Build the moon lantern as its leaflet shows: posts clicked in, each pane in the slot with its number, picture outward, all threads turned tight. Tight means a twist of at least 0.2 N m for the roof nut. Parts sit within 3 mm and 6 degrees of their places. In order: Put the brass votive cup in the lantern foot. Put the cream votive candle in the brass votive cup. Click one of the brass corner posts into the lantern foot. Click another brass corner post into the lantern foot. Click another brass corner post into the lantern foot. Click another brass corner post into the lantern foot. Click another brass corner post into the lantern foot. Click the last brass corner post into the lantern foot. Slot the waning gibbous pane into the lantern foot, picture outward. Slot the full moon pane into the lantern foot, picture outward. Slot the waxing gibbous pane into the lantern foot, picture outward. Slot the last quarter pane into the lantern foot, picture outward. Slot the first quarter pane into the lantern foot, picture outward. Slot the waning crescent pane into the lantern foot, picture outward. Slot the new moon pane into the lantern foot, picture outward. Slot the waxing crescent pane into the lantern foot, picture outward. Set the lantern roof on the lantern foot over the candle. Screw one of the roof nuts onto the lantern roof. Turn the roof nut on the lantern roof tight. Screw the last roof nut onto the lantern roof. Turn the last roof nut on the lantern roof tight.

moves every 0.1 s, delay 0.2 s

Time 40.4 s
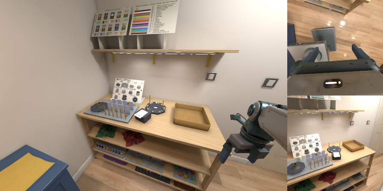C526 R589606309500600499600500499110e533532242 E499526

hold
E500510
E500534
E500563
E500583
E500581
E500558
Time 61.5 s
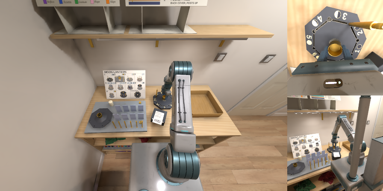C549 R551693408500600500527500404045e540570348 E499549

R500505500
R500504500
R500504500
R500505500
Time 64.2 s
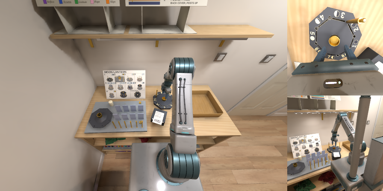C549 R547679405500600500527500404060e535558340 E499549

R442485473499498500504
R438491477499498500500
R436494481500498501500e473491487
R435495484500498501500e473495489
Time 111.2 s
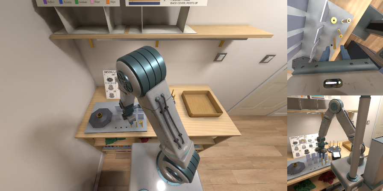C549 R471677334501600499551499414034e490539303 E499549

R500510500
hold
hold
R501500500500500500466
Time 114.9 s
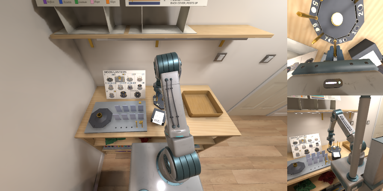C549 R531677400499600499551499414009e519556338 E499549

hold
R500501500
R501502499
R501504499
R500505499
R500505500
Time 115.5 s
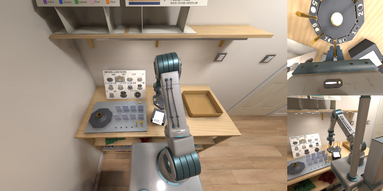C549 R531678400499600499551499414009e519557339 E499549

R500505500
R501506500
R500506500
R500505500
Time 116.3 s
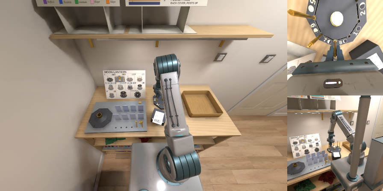C549 R531682400499600499551499414009e519559341 E499549

R500508500
R500510500
R500500501
hold
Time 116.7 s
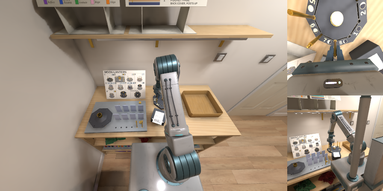C549 R531683400499600499551500414009e519560342 E499549

hold
hold
hold
hold
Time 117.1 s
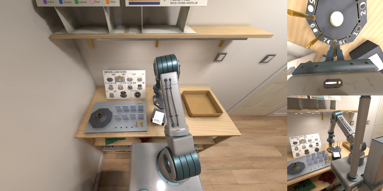C549 R531683400499600499551499414009e519560341 E499549

R500500500500500500517
hold
hold
hold
hold
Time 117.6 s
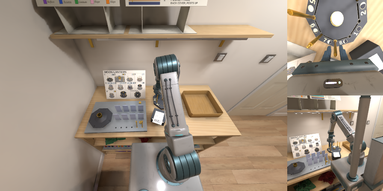C549 R531683400499600499551499414026e519560341 E499549

R500490500
R499476499
R494461492
R487452481500500500508
R477457467
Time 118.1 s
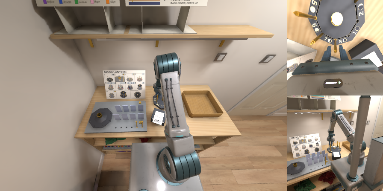C549 R530674399500600499551499414026e519554336 E499549

R469470455500501500500
R463484447
R461492445
R461496445
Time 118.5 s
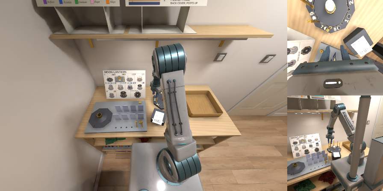C549 R518661383500600500551500414034e514540320 E499549

R461497445
R460497445
R460497444
R461499446
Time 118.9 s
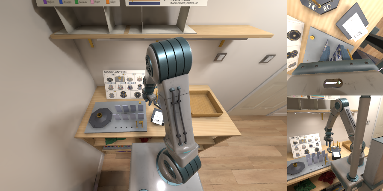C549 R500659358500600500551500414034e509533304 E499549

R463502448
R469509456
R476518466
R485524480
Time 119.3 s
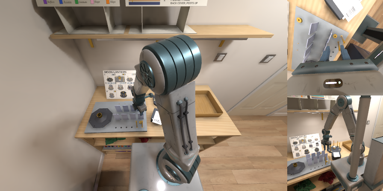C549 R487660340501600500551500414034e506529293 E499549

R493524491
R499516497
hold
hold
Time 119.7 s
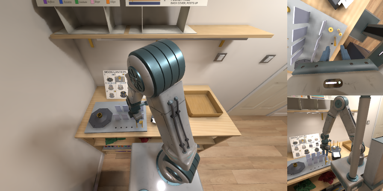C549 R483669334501600499551499414034e500532296 E499549

R500500501
hold
R500508500
R500518499
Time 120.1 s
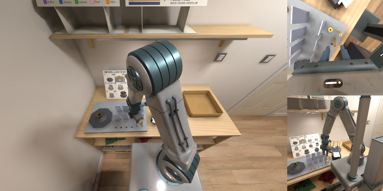C549 R483669334500600499551499414034e500532297 E499549

R500525500
R500527501
R500524500
R500519500
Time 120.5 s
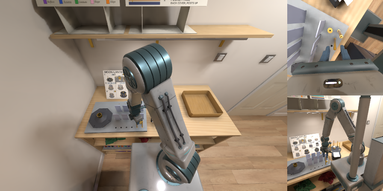C549 R483678334500600499551499414034e495537304 E499549

R500511500
hold
hold
R500500500500500500466
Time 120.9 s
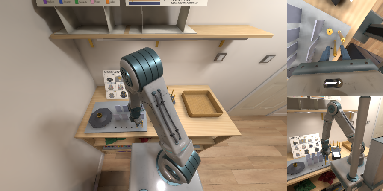C549 R483683334500600499551499414034e493541309 E499549

R500500500
hold
hold
hold
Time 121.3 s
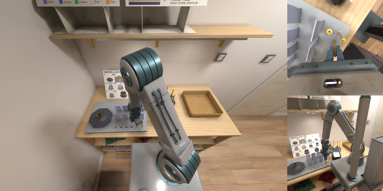C549 R483683334500600499551499414009e493541309 E499549

hold
R500486500
R500470500
R500452499
R501442500
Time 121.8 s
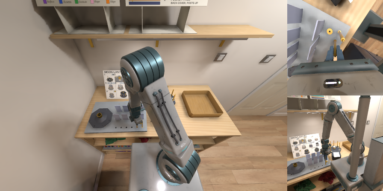C549 R483678334500600499551499414009e496537304 E499549

R505437508
R513440518
R527456532499500500500
R538474543
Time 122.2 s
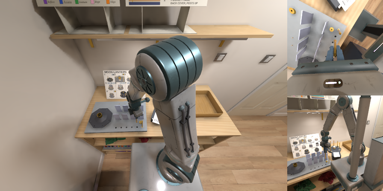C549 R485654338500600500551500414009e509527288 E499549

R547491548
R551500547
R554504543
R556506541
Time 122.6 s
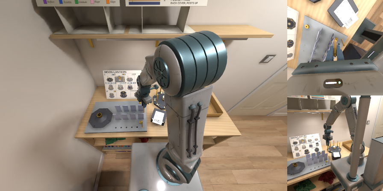C549 R502648355500600498551499414009e514527294 E499549

R557507538
R558507537
R559507535
R559509533
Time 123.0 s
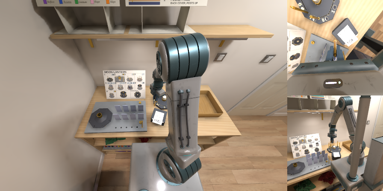C549 R526650371499600498551499414009e517532307 E499549

R558515531
R555522528
R546532523
R534539517
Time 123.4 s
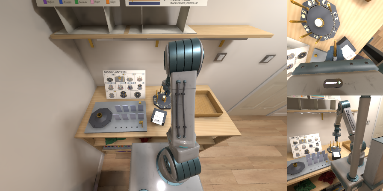C549 R550657383499600498551499414009e526540322 E499549

R519540509
R508536504
R502527501
R500518500
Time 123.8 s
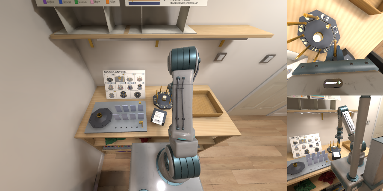C549 R559672387499600498550499414009e532550333 E499549

R499509500
hold
hold
hold
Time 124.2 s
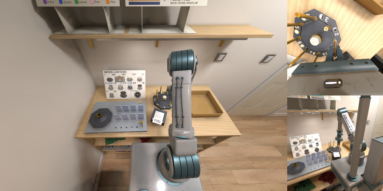C549 R559677388499600499550499414009e532553336 E499549

hold
R500500500
R500502500
R500504501
R500505501
R500505500
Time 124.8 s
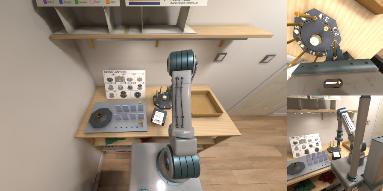C549 R559678388499600499550499414009e532553337 E499549

R500505500
R501505500
R501505500
R500505499500499500500
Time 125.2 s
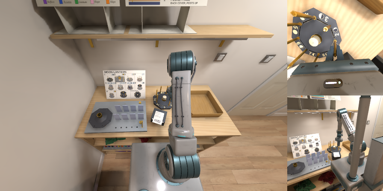C549 R559680388499600499550499414009e533554338 E499549

R499506499
R500506500
R500506500
R500506500
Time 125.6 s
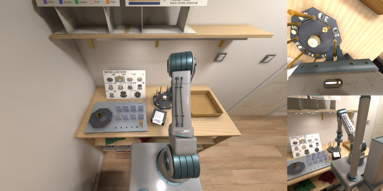C549 R559683388499600499551499414009e533556339 E499549

R500509500
R500511500
R500500501
R500500500
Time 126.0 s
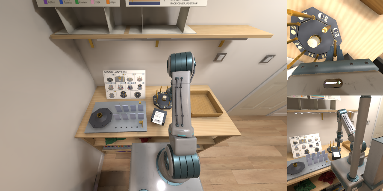C549 R559683388499600499551500414009e533556340 E499549

hold
hold
hold
hold
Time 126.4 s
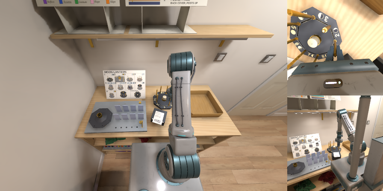C549 R559683388499600499551499414009e533556339 E499549

R500500500500500500517
hold
hold
hold
R500497500
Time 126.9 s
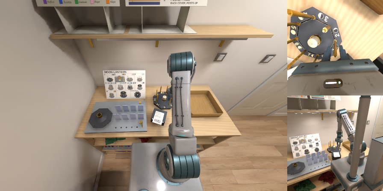C549 R559683388499600499551500414026e533556339 E499549

R500485500
R498471498
R488459489
R476456479500501500508
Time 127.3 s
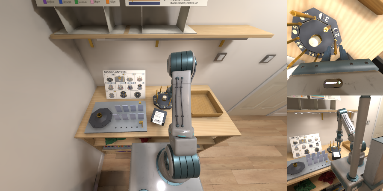C549 R559677387499600499551500414026e532552336 E499549

R462465468
R453479460
R449490456
R447494456
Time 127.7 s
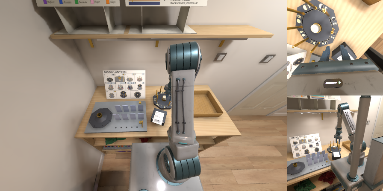C549 R545663376500600499551500414034e524539321 E499549

R447495456
R447495456
R447495455
R447496455
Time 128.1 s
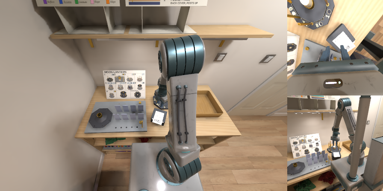C549 R521660356500600499551499414034e516532305 E499549

R449497457
R452501459
R460510466
R470519475
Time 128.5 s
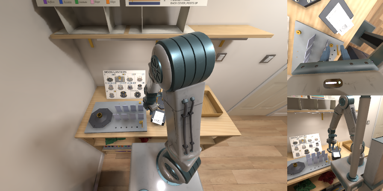C549 R500660339501600500551499414034e511528293 E499549

R483523487
R493522495
R499513499
R500505499
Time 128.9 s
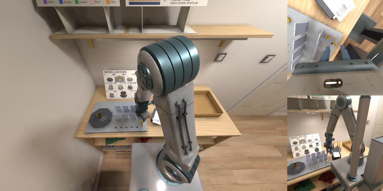C549 R494667334501600499551499414034e505530296 E499549

hold
hold
R500510501
R500521500
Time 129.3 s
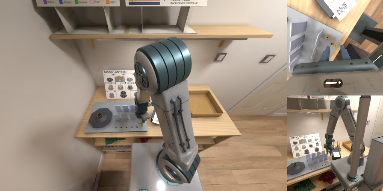C549 R494669334500600499551499414034e504531297 E499549

R500528500
R500527500
R501523500
R500517500
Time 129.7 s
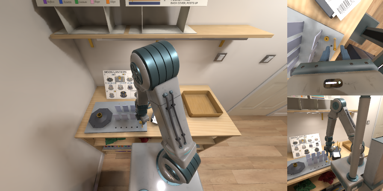C549 R494678334500600499551499414034e500536306 E499549

R500509500
hold
hold
R500500500500500500466
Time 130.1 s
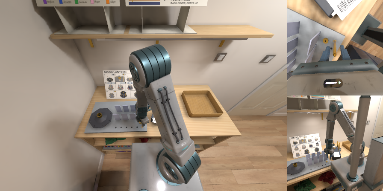C549 R494683334500600499551499414034e499539311 E499549

hold
hold
hold
hold
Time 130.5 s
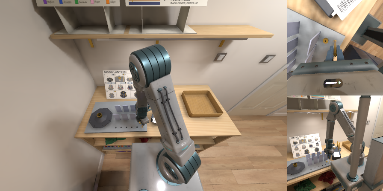C549 R494683334500600499551499414009e499539311 E499549

hold
R500487500
R501474500
R504458503
R509450508
R519452522
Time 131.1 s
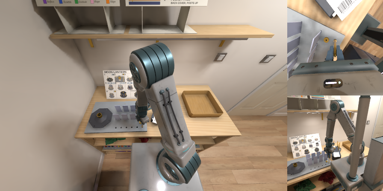C549 R494676334500600499551499414009e502534302 E499549

R530462534
R538476543
R541487547500500500500
R542494548
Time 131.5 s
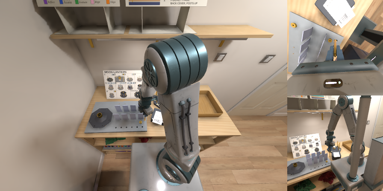C549 R503659344500600499551499414009e512528295 E499549

R542498548
R542500548
R542502548
R541507547
